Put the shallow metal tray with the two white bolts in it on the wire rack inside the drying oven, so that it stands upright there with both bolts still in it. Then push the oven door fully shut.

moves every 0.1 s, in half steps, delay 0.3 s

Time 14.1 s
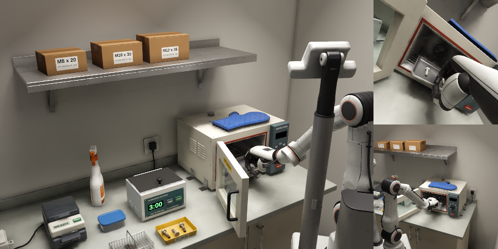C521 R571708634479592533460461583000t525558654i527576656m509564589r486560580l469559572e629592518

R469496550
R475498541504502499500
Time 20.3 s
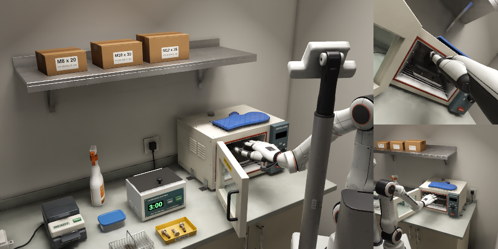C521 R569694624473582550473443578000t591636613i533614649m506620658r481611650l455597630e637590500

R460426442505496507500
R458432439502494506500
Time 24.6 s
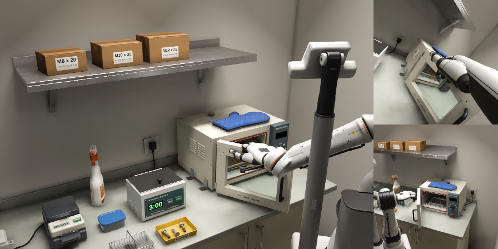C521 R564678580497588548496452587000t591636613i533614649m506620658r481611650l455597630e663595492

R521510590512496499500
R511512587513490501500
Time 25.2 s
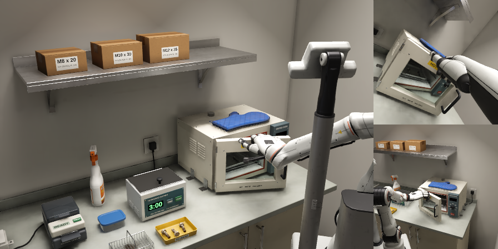C521 R574681609498584554498446584000t591636613i533614649m507619658r481611650l455597630e649592489

R494498533506486505500
R493498529505488504500
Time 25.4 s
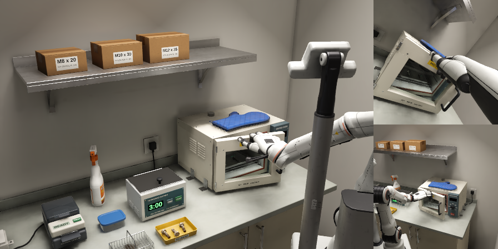C521 R574682616494582556493443582000t591636613i533614649m506619658r481611650l455597630e646591490

R496500522504490502500
R497500517502492503500
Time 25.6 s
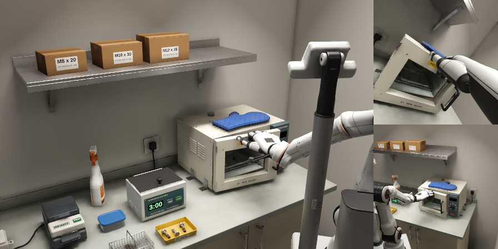C521 R573682620489581557489442581000t591636613i533614649m506619658r481611650l455597630e644591491

R499502513501492502500
hold
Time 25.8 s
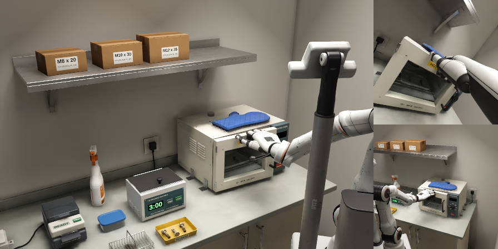C521 R572682623486580558486441579000t591636613i533614649m506619658r481611650l455597630e642591493

hold
Rm501501500
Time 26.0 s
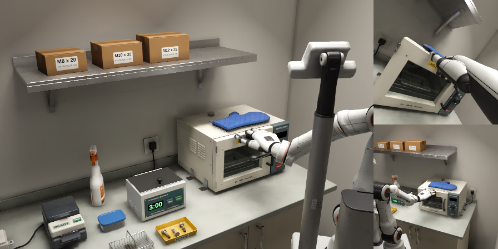C521 R571682625484580558484440579000t591636613i533614649m506619658r481611650l455597630e641591494

Rm501502500
R502498499
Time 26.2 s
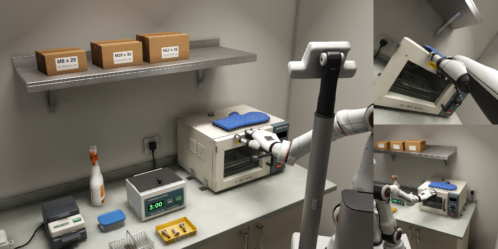C521 R571682625483580558483440578000t591636613i533614649m506618658r481611650l455597630e641591494

R508498487496502498500
R515496473494504495500
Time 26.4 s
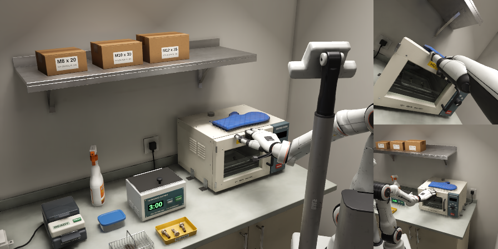C521 R572682625483580558484440578000t591636613i533614649m507618658r481611650l455597630e641591494

R526492456489506495500
R529488446488506496500
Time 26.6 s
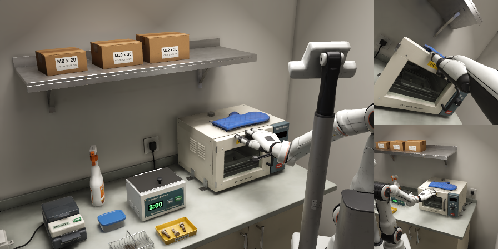C521 R572682624484580557484441579000t591636613i533614649m507620658r481611650l455597630e642591493

R527484450489506498500m500499500
R522486461489504498500
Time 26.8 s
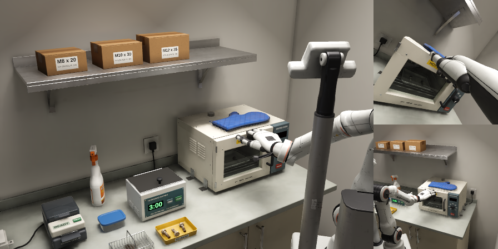C521 R575682620486583555485444581000t591636613i533614649m507620658r481611650l455597630e645592488

R512492479492502496500
R504498492
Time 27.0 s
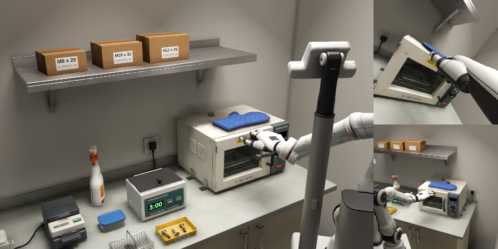C521 R577680614488585552486447583000t591636613i533614649m507620658r481611650l455597630e651594482

hold
hold
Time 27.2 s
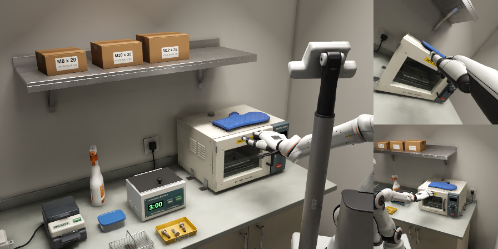C521 R579679611489586550486449585000t591636613i533614649m507619658r481611650l455597630e654595479

hold
hold
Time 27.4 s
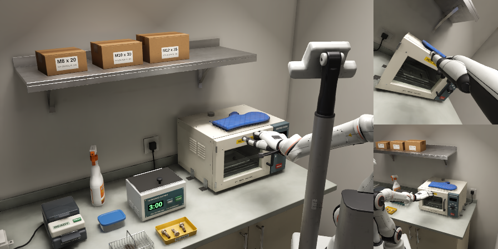C521 R579679611490586549486450585000t591636613i533614649m507619658r481611650l455597630e654595479

hold
hold
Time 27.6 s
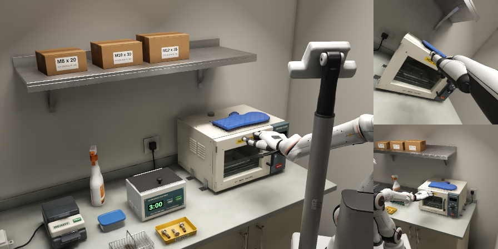C521 R579679611490586549486450585000t591636613i533614649m507619658r481611650l455597630e654595479

hold
hold
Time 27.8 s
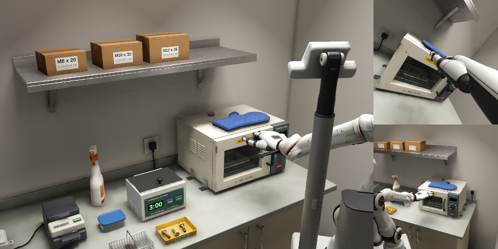C521 R579679611490586549486450585000t591636613i533614649m507619658r481611650l455597630e654595479

hold
hold
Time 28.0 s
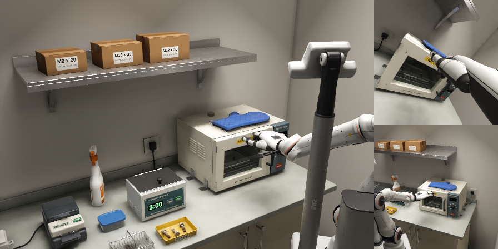C521 R579679611490586549486450585000t591636613i533614649m507619658r481611650l455597630e654595479

hold
hold
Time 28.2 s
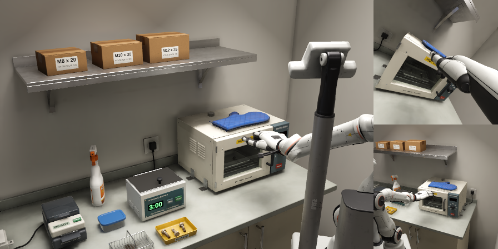C521 R579679611490586549486450585000t591636613i533614649m507619658r481611650l455597630e654595479

done
